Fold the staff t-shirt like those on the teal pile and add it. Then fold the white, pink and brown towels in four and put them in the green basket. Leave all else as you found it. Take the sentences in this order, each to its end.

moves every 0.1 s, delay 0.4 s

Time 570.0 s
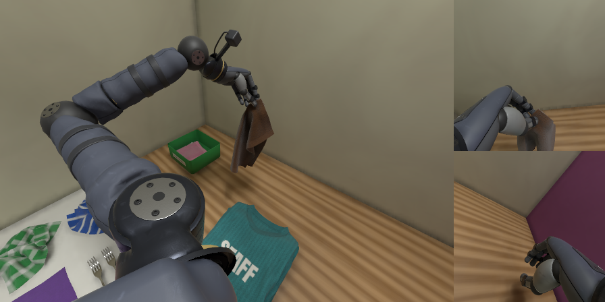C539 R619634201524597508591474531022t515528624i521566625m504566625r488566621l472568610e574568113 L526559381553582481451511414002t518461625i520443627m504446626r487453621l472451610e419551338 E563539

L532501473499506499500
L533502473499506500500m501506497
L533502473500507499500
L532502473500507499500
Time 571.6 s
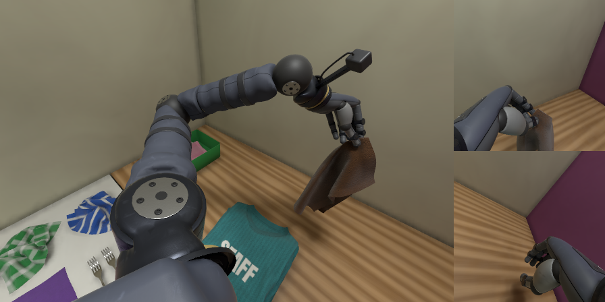C539 R619634201524597508591474531022t515528624i521566625m504566625r488566621l472568610e574568113 L579562334544580459423510437001t519462625i520443627m504447625r487453621l472451610e469559365 E563539

L522508480499505500500
L521508480499505500500
L520508481499505500500
L519508482500505500500
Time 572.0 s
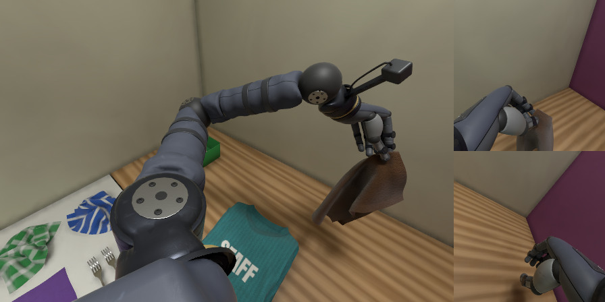C539 R619634201524597508591474531022t515528624i521566625m504566625r488566621l472568610e574568113 L589564325540579455418509443001t520462625i520443627m504447625r487453621l472451610e483562366 E563539

L517509483500505500500
L516508484499504500500e519501496
L516507485499504500500
L515506485499504500500
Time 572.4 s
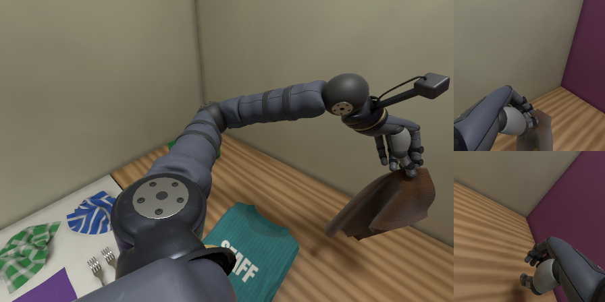C539 R619634201524597508591474531022t515528624i521566625m504566625r488566621l472568610e574568113 L597567317537579451415508449001t520462625i520443627m504448625r487453621l472451610e491564365 E563539

L514507486499503500500
L513507488500503500500
L511506489500503500500
L510505490499503500500
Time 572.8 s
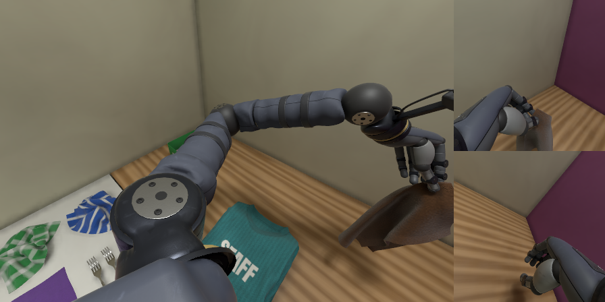C539 R619633201524597508591474531022t515528624i521566625m504566625r488566621l472568610e574568113 L605570309533579448411508455001t520462625i520444627m504448625r487453621l472451610e502565363 E563539

L506503494
hold
hold
hold
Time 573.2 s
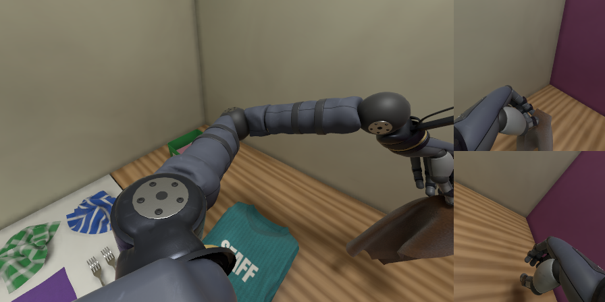C539 R619633201524597508591474531022t515528624i521566625m504566625r488566621l472568610e574568113 L609573305531579446409507458001t520462625i520444627m504448625r487453621l472451610e507566361 E563539

hold
L500501500
E493500
E471501
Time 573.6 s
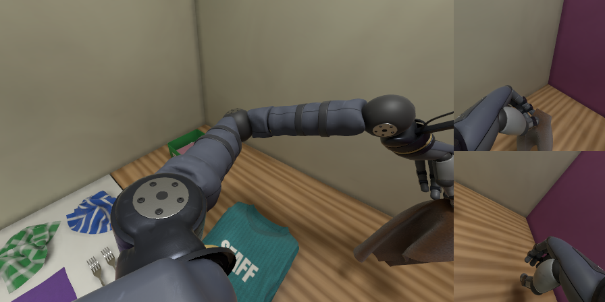C539 R619633201524597508591474531022t515528624i521566625m504566625r488566621l472568610e574568113 L610573304530578446409507459001t520462625i520444627m504448625r487453621l472451610e509567360 E563539

E440502
E406503
E378504
E360505
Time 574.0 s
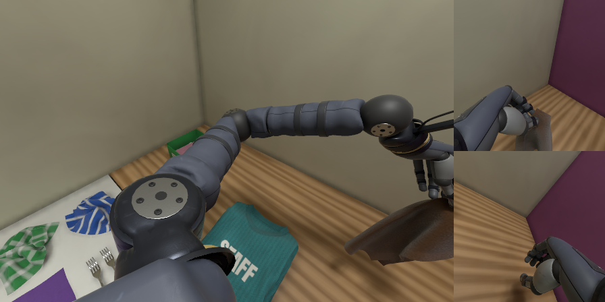C539 R620633205524597509590474534022t515528624i521566625m504566625r488566621l472568610e577568115 L608573308532578447410507456001t520462625i520444627m504448625r487453621l472451610e504567360 E561539

E355506
E363505
E384504
E416503
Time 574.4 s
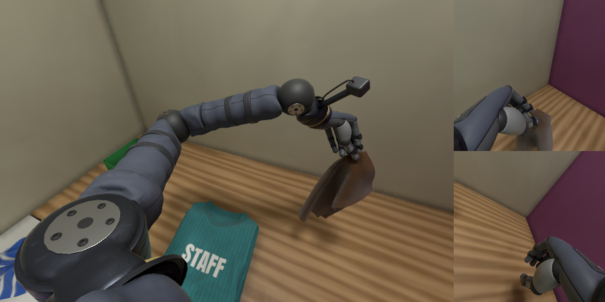C540 R619633261518597519566474571022t515528624i521566625m504566625r488566621l472568610e621567161 L563573347553578466439507421001t520462625i520444627m504448625r487453621l472451610e446567349 E535540

E452502
hold
hold
hold
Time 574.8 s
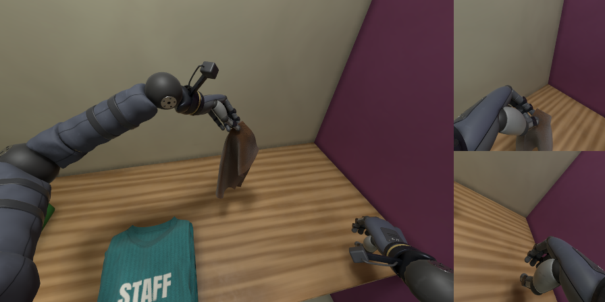C541 R591633313507597525525474593022t515528624i521566625m504566625r488566621l472568610e639567226 L501573363562578495483507402001t520462625i520444627m504448625r487453621l472451610e398566309 E507541

hold
hold
hold
hold
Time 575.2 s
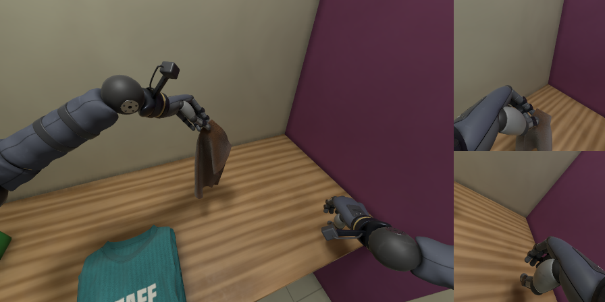C542 R581633323504597525514474596022t515528624i521566625m504566625r488566621l472568610e639567242 L486573362562578502495507400001t520462625i520444627m504448625r487453621l472451610e389566297 E500541

hold
hold
hold
hold
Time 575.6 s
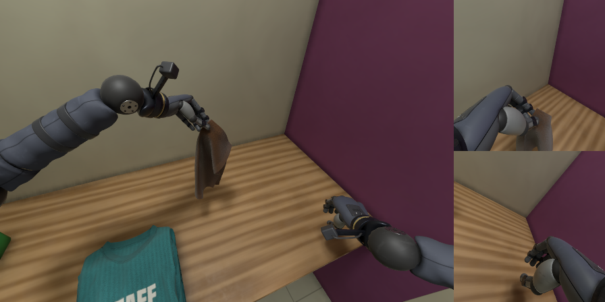C542 R581633323504597525514474596022t515528624i521566625m504566625r488566621l472568610e639567242 L486573362562578502495507400001t520462625i520444627m504448625r487453621l472451610e389566297 E500541

hold
hold
hold
hold
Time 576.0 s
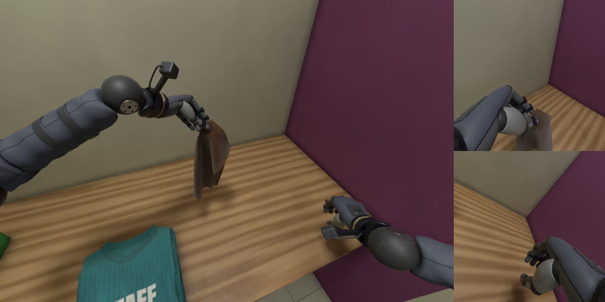C542 R581633323504597525514474596022t515528624i521566625m504566625r488566621l472568610e639567242 L486573362562578502495507400001t520462625i520444627m504448625r487453621l472451610e389566297 E500541

hold
hold
hold
hold
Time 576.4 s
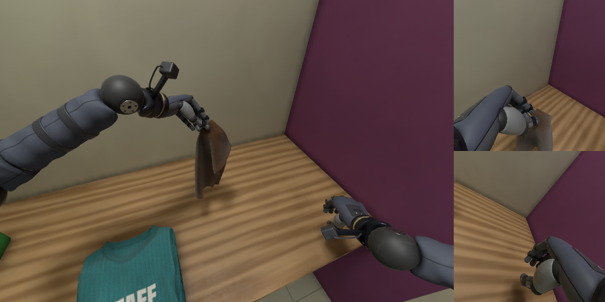C542 R581633323504597525514474596022t515528624i521566625m504566625r488566621l472568610e639567242 L486573362562578502495507400001t520462625i520444627m504448625r487453621l472451610e389566297 E500541

hold
hold
hold
hold
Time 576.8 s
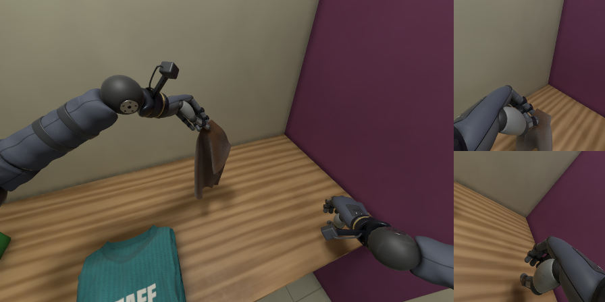C542 R581633323504597525514474596022t515528624i521566625m504566625r488566621l472568610e639567242 L486573362562578502495507400001t520462625i520444627m504448625r487453621l472451610e389566297 E500541

hold
hold
hold
hold
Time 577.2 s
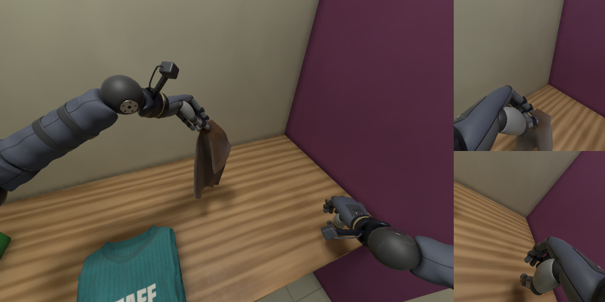C542 R581633323504597525514474596022t515528624i521566625m504566625r488566621l472568610e639567242 L486573362562578502495507400001t520462625i520444627m504448625r487453621l472451610e389566297 E500541

hold
hold
hold
hold
hold
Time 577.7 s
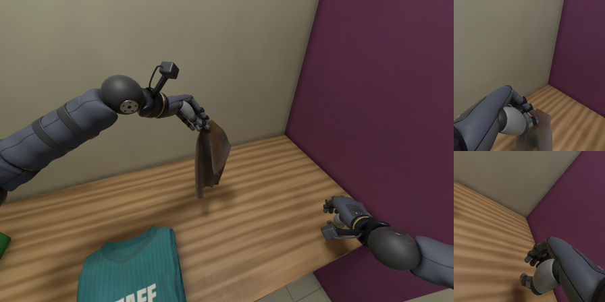C542 R581633323504597525514474596022t515528624i521566625m504566625r488566621l472568610e639567242 L486573362562578502495507400001t520462625i520444627m504448625r487453621l472451610e389566297 E500541

hold
hold
hold
hold
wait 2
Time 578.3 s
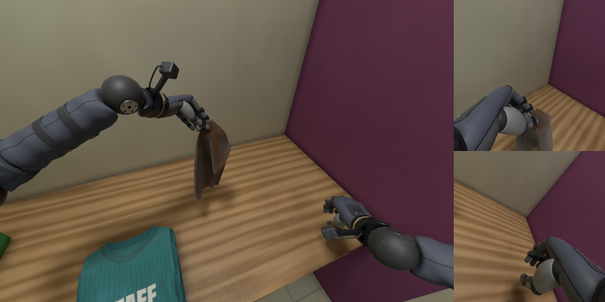C542 R581633323504597525514474596022t515528624i521566625m504566625r488566621l472568610e639567242 L486573362562578502495507400001t520462625i520444627m504448625r487453621l472451610e389566297 E500541

hold
R498497503500499503500t500496500i500504500m500504500r500504500l500504500 L500500500500501501500
R496493507500499506500 L500500500500502501500
R494490509500499507500 L500500500500503500500
R493490510499499508500 L500501500500504500500
R492489512499499510500 L500501500500504500500
R492488513499498511500 L500500500500504500500
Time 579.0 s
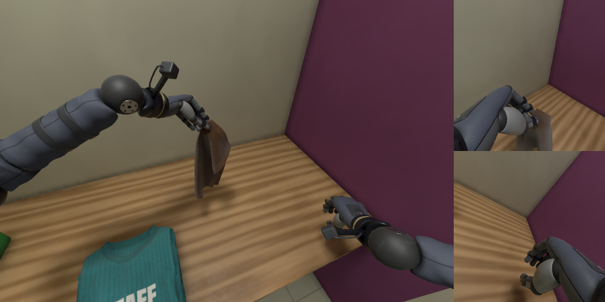C542 R581632324501597525514475596026t515527624i521567625m504567625r488567621l472569610e639566242 L486572362562579502494507400001t520462625i520444627m504448625r487453621l472451610e389566297 E500541

R491487513499498512500 L500500500500504500500
R489486514499498513500 L500500500500505500500
R487486515499498514500 L500500500500505500500
R486485516500498515500 L500500501500505500500
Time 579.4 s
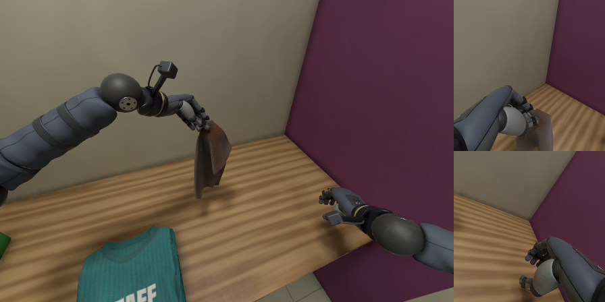C542 R577627329488596524515478596030t515525624i521570625m504570625r488569621l472571610e639565243 L486573362562579499489507401001t520462625i520444627m504448625r487453621l472451610e389566297 E500541

R485485517500498515500 L500500501500506500500
R484485518499498515500 L500500500500506500500
R484485518499498516500 L500500500500506500500
R483487517499498516500 L500501500500506500500
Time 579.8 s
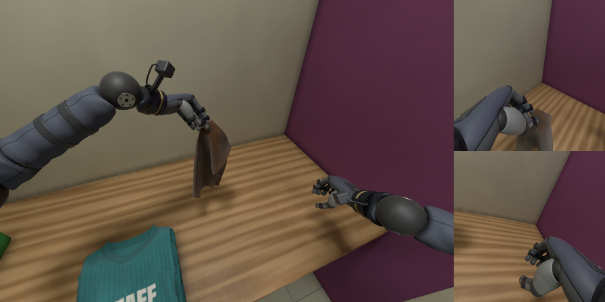C542 R571621335468592522516483597030t515524624i521570625m504570625r488570621l472571610e639566244 L486572362561579494482507402001t520462625i520444627m504448625r487453621l472451610e390567297 E500541

R482487517499497516500 L500501500500506500500
R481487518499497515500e494512516 L499500501500506500500
R480488517499497514500 L500500501500506500500
R479489516499496514500 L500501500499505500500
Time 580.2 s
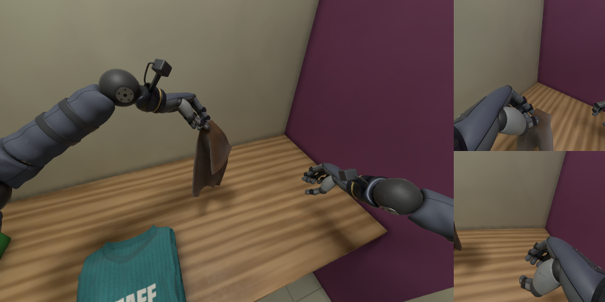C542 R564614342447583519517488598030t515524624i521570625m504570625r488570621l472571610e638571249 L486572362561579489473507404001t520462625i520444627m504448625r487453621l472451610e390567298 E500541

R479490516499496514500 L500501500499505500500
R480490515499497513500 L500500501500506500500
R480491514499497513500 L500500500500506500500
R480492513500498512500 L500500500500505500500
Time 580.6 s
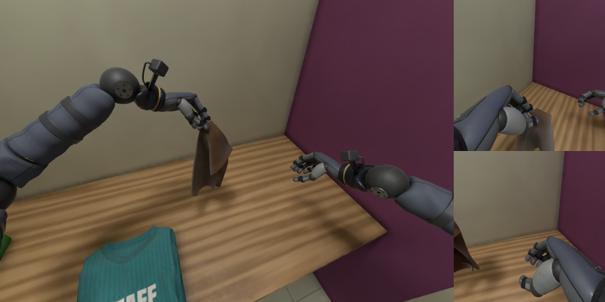C542 R556609349431571516515492599030t515524624i521570625m504570625r488570621l472571610e636576254 L486573362560579484466507406001t520462625i520444627m504448625r487453621l472451610e391568298 E500541

R481493512500498511500 L500500500500504500500
R482493511499498510500 L500500500500504500500
R483495510499498509500 L500500500500504500500
R485496509500498509500 L500501500500504500500
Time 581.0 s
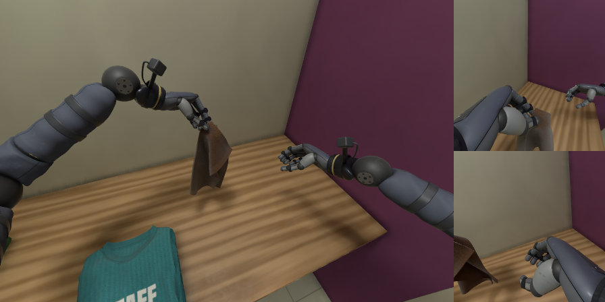C542 R545603356416554510510497599030t515524624i521570625m504570625r488570621l472571610e630584263 L486573362558579478458506410001t520462625i520444627m504448625r487453621l472451610e393569300 E500541

R487496508500498508500 L500501500500503500500
R489497506499499506500 L500500500500502500500i500514495
R493498504 L500500500
R497500501500500501500
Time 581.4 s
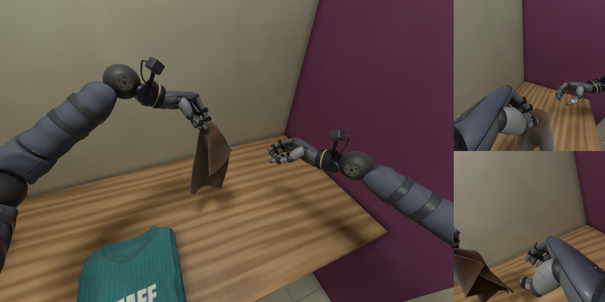C542 R537600361409541507507499600030t515524624i521570625m504570625r488570621l472571610e626590269 L486573362556579475452506412001t520462625i520444627m504448625r487453621l472451610e394569301 E500541

hold
hold
hold
hold
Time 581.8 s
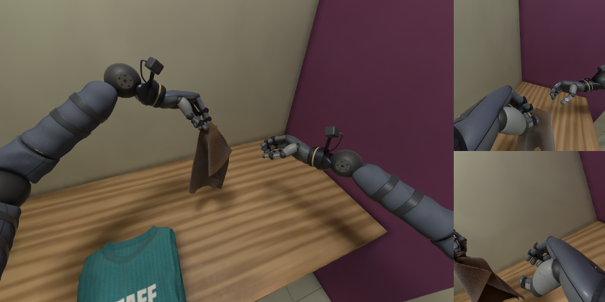C542 R533598363406535505506500600030t515524624i521570625m504570625r488570621l472571610e623592271 L486573362556579474450506413001t521462625i521444627m504448625r487453621l472451610e395569301 E500541

hold
hold
hold
hold
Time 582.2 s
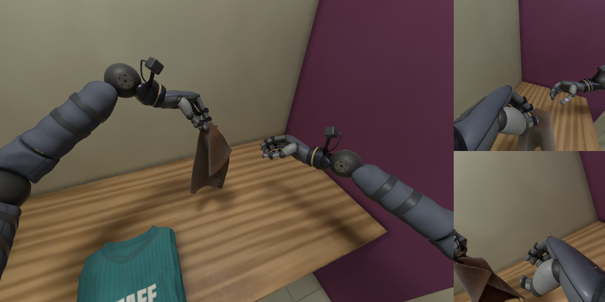C542 R533599363406534505506500600030t515524624i521570625m504570625r488570621l472571610e623592271 L486573362556579474450506413001t521462625i521444627m504448625r487453621l472451610e395569301 E500541

hold
hold
hold
hold
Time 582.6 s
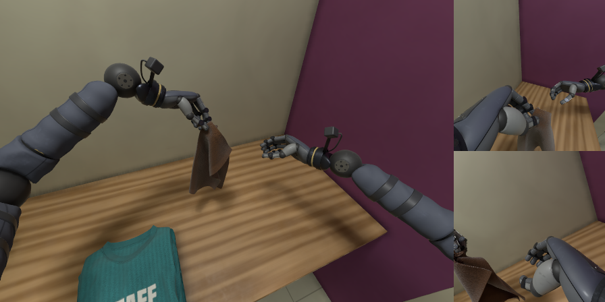C542 R533599363406534505506500600030t515524624i521570625m504570625r488570621l472571610e623592271 L486573362556579474450506413001t521462625i521444627m504448625r487453621l472451610e395569301 E500541

hold
hold
hold
hold
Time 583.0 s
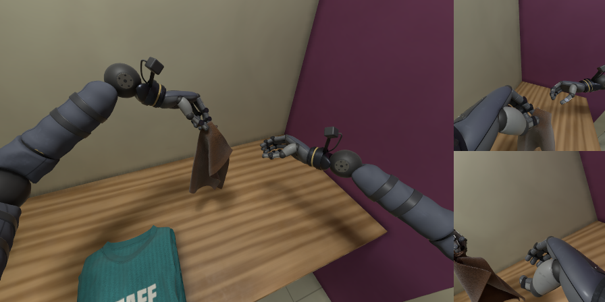C542 R533599363406535505506500600030t515524624i521570625m504570625r488570621l472571610e623592271 L486573362556579474450506413001t521462625i521444627m504448625r487453621l472451610e395569301 E500541

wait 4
R498500501499497501500
R496499501498494501500
R493498501496492502500
R492498502496490502500
R491498502496489502500
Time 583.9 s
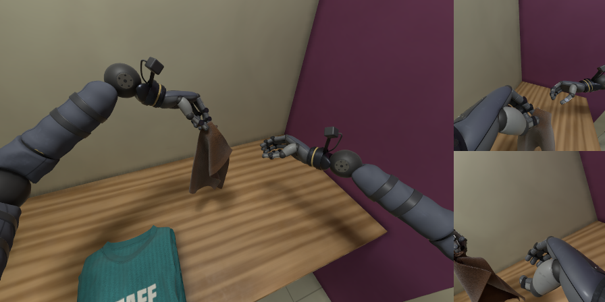C542 R533599363406534504504501600030t515524624i521570625m504570625r488570621l472571610e623592272 L486573362556579474450506413001t521462625i521444627m504448625r487453621l472451610e395569301 E500541

R490497502495488503500
R489497502494487503500
R488498502494486503500
R487497503494485503500
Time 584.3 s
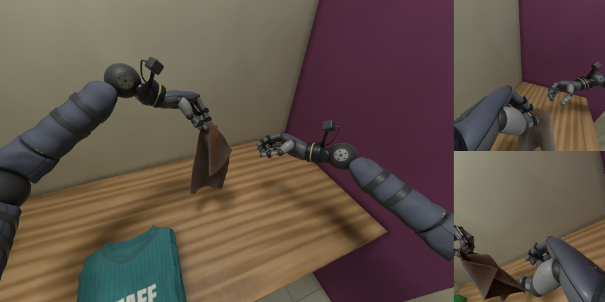C542 R530598363406532491492505600030t515524624i521570625m504570625r488570621l472571610e620594275 L486573362556579474450506413001t521462625i521444627m504448625r487453621l472451610e395569301 E500541

R486497503494485504500
R486497503494485504500
R486497502494485503500e476494525
R487497502494485503500e476491524
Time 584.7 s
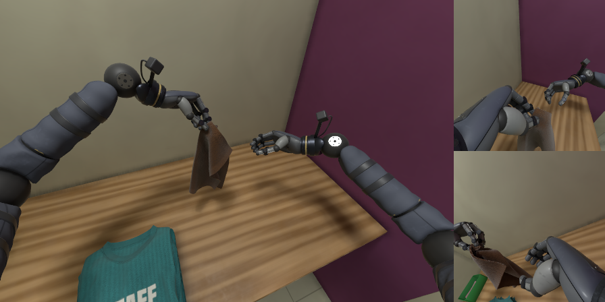C542 R525596363409525466469514594030t515524624i521570625m504570625r488570621l472571610e610597285 L486573362556579474450506413001t521462625i521444627m504448625r487453621l472451610e395569301 E500541

R487498502494486503500
R487498502494487503500
R488498501495487502500
R489498501495488502500
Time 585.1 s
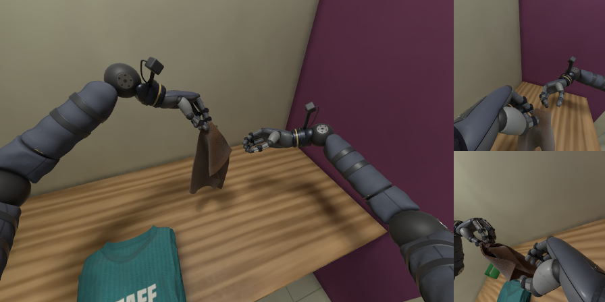C542 R520594363417517447450519585030t515524624i521570625m504570625r488570621l472571610e602596293 L486573362556579474450506413001t521462625i521444627m504448625r487453621l472451610e395569301 E500541

R490498501496490502500
R492499501497492502500
R494499501497493501500
hold
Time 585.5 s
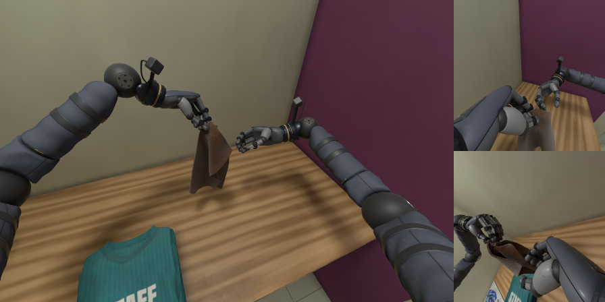C542 R514593364430507429432524570030t515524624i521570625m504570625r488570621l472571610e587592304 L486573362556579474450506413001t521462625i521444627m504448625r487453621l472451610e395569301 E500541

hold
R500501499500500500500
hold
hold
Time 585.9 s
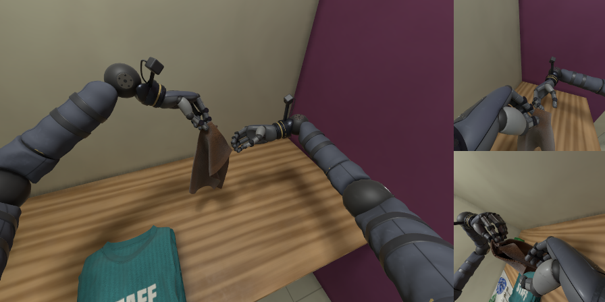C542 R512592364437503422425525562030t515524624i521570625m504570625r488570621l472571610e579588309 L486573362556579474450506413001t521462625i521444627m504448625r487453621l472451610e395569301 E500541

hold
R500500500
hold
hold
R498500498
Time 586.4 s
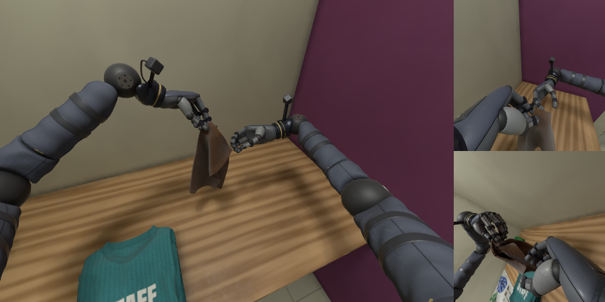C542 R512592364437503422425525561030t515524624i521570625m504570625r488570621l472571610e579589309 L486573362556579474450506413001t521462625i521444627m504448625r487453621l472451610e395569301 E500541

R495501496
R493502494
R492502493
R491501492
R491501491
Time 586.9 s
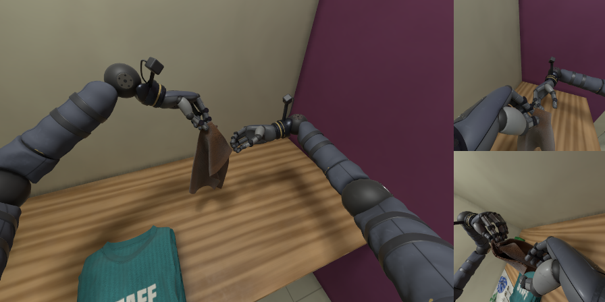C542 R511592363437503422425525562030t515524624i521570625m504570625r488570621l472571610e580589308 L486573362556579474450506413001t521462625i521444627m504448625r487453621l472451610e395569301 E500541

R492501490
R493502490
R494501491
R496501493
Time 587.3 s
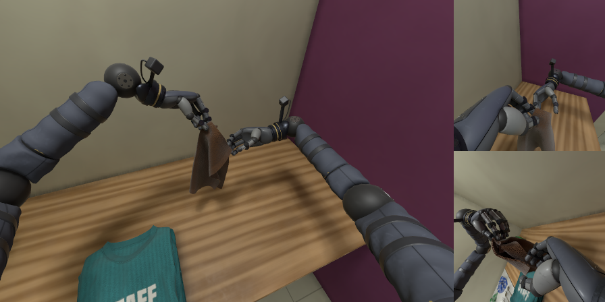C542 R507592360437503422425525562030t515524624i521570625m504570625r488570621l472571610e581592307 L486573362556579474450506413001t521462625i521444627m504448625r487453621l472451610e395569301 E500541

R498500496
R499500499
hold
hold
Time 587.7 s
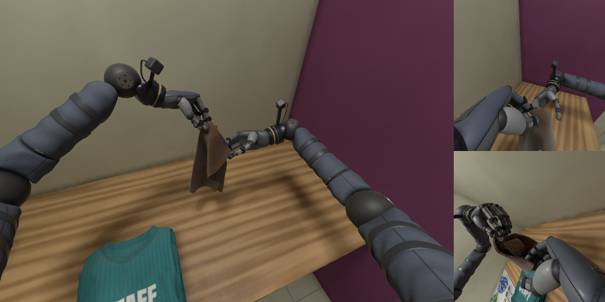C542 R505593356437503422425525562030t515524624i521570625m504570625r488570621l472571610e583595305 L486573362556579474450506413001t521462625i521444627m504448625r487453621l472451610e395569301 E500541

hold
hold
hold
R499501499t500504500i500496500m500496500r500496500l500496500
R497501499i500495500m500495500l500495500
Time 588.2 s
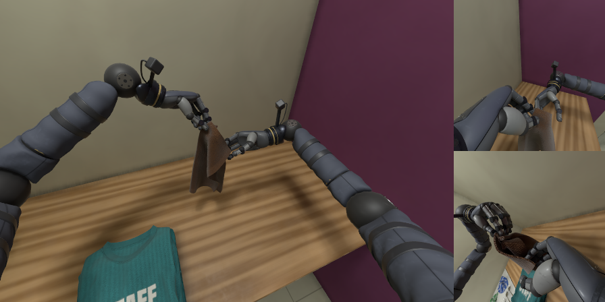C542 R504593356437503422425525562030t515524624i521570625m504570625r488570621l472571610e583595305 L486573362556579474450506413001t521462625i521444627m504448625r487453621l472451610e395569301 E500541

R496501498t500504500r500495500l500495500
R496501498t500504500i500495500m500495500r500495500l500494500
Ri500495500m500495500r500495500l500494500
Rt500503500i500495500m500495500r500495500l500494500
Rt500503500i500495500m500495500r500495500l500494500
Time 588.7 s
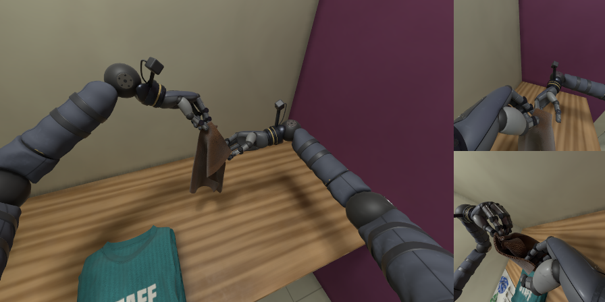C542 R503593355437503422425525562022t515528624i521565625m504565625r488566621l472567610e583595304 L486573362556579474450506413001t521462625i521444627m504448625r487453621l472451610e395569301 E500541

Rt500504500i500495500m500495500r500495500l500494500
Rt500504500i500495500m500495500r500495500l501494500
Rt500504500i500495500m500495500r500495500l501494499
Rt500504500i500494500m500495500r500495500l500494499
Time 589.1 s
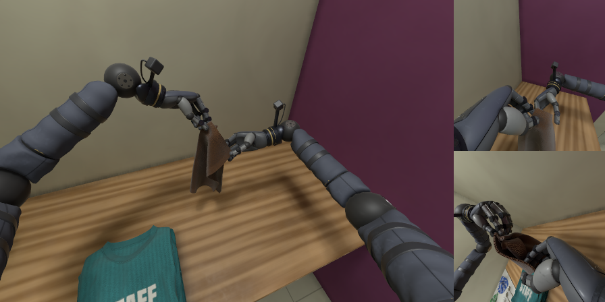C542 R503593355437503422425525562013t515532624i521560625m504559625r488559621l472560610e582596304 L486573362556579474450506413001t521462625i521444627m504448625r487453621l472451610e395569301 E500541

Rt500504500i500494500m500495500r500495500l500495500
Rt500505500i500494499m500495500r500495500
Rt500506500i500494498m500495500r500495500
Rt500503499i500496499m500499499
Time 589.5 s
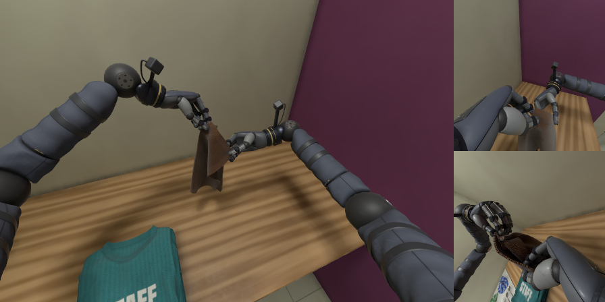C542 R503593355437503422425525562002t515536624i521554626m504553625r488553622l472552609e582596304 L486573362556579474450506413001t521462625i521444627m504448625r487453621l472451610e395569301 E500541

Rt501511497i500492497m500497498
Rt502518494i499488496m500494497
Rt502522492i498487495m500493497
hold
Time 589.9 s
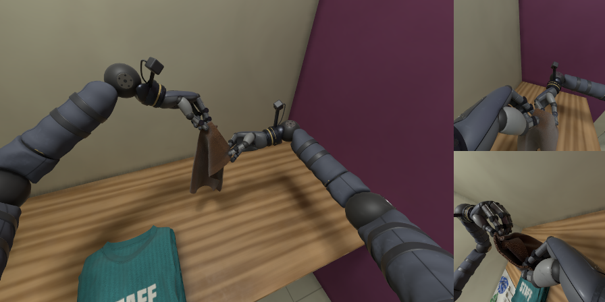C542 R503593355437503422425525562000t515536626i521551626m504550627r488548622l472549610e582596304 L486573362556579474450506413001t521462625i521444627m504448625r487453621l472451610e395569301 E500541

hold
Ri500487495
hold
hold
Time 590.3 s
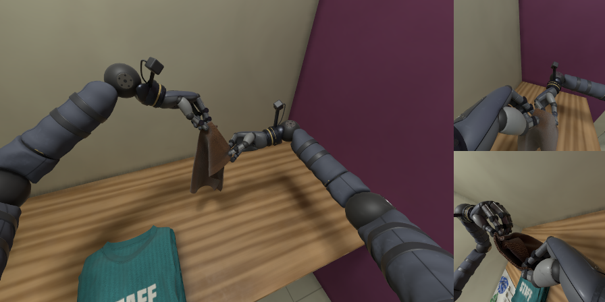C542 R503593355437503422425525562000t514536625i520550625m503549626r488547622l472549610e582596304 L486573362556579474450506413001t521462625i521444627m504448625r487453621l472451610e395569301 E500541

R500500500501501500500t502522492
R500499500502502499500 L500501499
R502497500504503498500 L500502499500500499500
R503495500505504497500 L499502499
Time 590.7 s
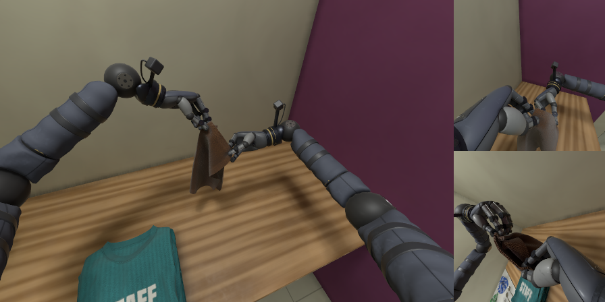C542 R503593355437503422425525562000t515537625i522549625m503549625r488547622l472549610e582596304 L486573362556579474450506413001t521462625i521444627m504448625r487453621l472451610e395569301 E500541

R503493501506505496500 L499502499499499499500
R503493501507505496500e515493497 L499503499499499498500
R503493501508505496500 L499504498499499498500
R503492501508506495500 L499503498499499499500
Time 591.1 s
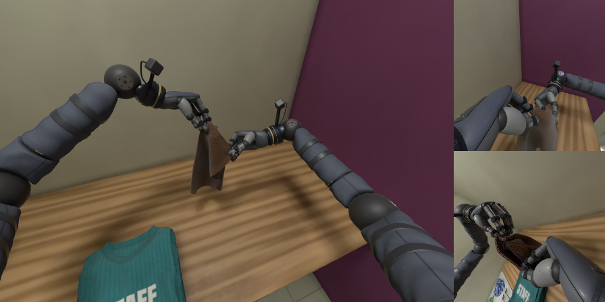C542 R503592355434508425429524566000t515537625i523549625m503549626r488547622l472549610e585595303 L486574362556578474451507413001t521462625i521444627m504448625r487453621l472451610e394570301 E500541

R503491501508507495500 L499503499499499499500
R503491500509507495500 L498504499500498498500
R503491500510507494500 L498504498500498498500
R503490500510508494500 L498504497499499498500
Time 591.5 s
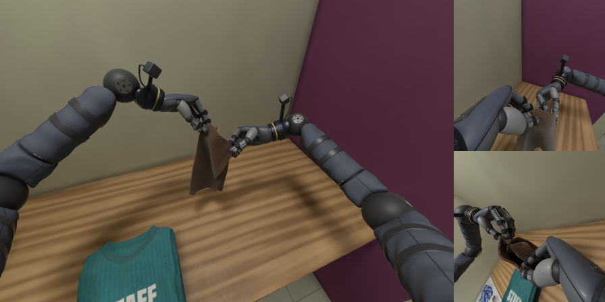C542 R504589356429521433436520574000t515537625i523549625m503549626r488547622l472549610e592592302 L485575361559577474452506412001t521462625i521444627m504448625r487453621l472451610e393571299 E500541

R503489501511508494500 L498503498499499498500
R503489501511508494500 L499504499499498498500
R502489500511509493500 L499505498499498498500
R501490500511509493500 L498505498499498498500
